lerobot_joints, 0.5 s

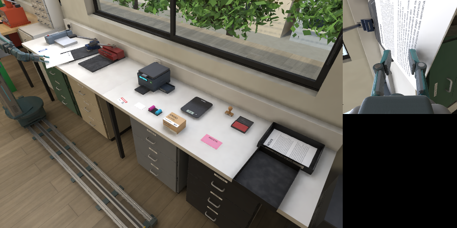R joints 82 76 20 22 68 -65 -5, 319 -529 41, 88 -21 -43, -42 9 -90, 34. Torso joints 672. Base. Camera -425 -2869 1101, 57 49 -66, 65 -76 -1
{"j1.pos": 81.8, "j2.pos": 75.8, "j3.pos": 20.5, "j4.pos": 21.9, "j5.pos": 68.3, "j6.pos": -64.9, "j7.pos": -4.9, "grip.pos": 36, "t1.pos": 671.9, "forward.pos": 0.0, "left.pos": 0.0, "turn_left.pos": 0.0}

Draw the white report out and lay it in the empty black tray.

{"j1.pos": 91.8, "j2.pos": 60.1, "j3.pos": 19.6, "j4.pos": 21.0, "j5.pos": 97.7, "j6.pos": -75.4, "j7.pos": -29.8, "grip.pos": 45, "t1.pos": 672.0, "forward.pos": 0.0, "left.pos": -0.2, "turn_left.pos": 0.0}
